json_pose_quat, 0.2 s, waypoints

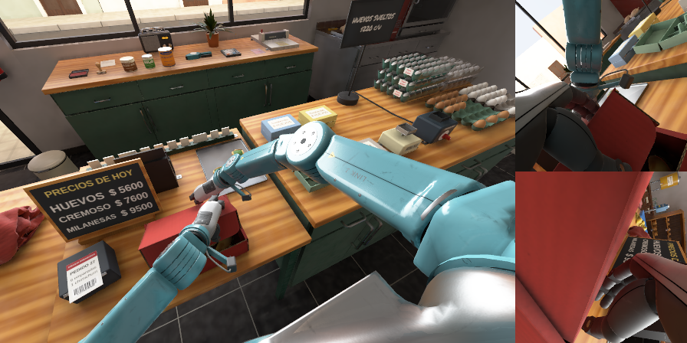R 598 -68 77, 50 1 -87, -2 100 0, 24, tips 15 27 124, 21 67 125, 4 66 125. L 427 -70 165, 31 -17 -94, -82 45 -35, 71, tips 18 -4 125, 21 -91 126, 4 -88 125. Base. Head -26 46. Camera 101 -35 686, 63 -30 -72, -43 -90 0
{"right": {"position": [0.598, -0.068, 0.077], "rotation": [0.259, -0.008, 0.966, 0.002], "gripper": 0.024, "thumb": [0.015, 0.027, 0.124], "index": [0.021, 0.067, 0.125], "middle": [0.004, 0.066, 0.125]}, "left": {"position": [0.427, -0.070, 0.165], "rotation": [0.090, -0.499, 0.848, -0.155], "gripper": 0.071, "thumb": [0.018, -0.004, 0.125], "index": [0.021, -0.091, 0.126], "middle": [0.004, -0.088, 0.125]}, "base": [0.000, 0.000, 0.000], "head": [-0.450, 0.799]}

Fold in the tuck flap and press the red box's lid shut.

{"right": {"position": [0.599, -0.068, 0.076], "index": [0.021, 0.066, 0.125]}, "left": {"position": [0.430, -0.069, 0.149], "rotation": [0.091, -0.499, 0.848, -0.156], "gripper": 0.056, "thumb": [0.015, -0.009, 0.125], "index": [0.021, -0.088, 0.126], "middle": [0.004, -0.087, 0.125]}}
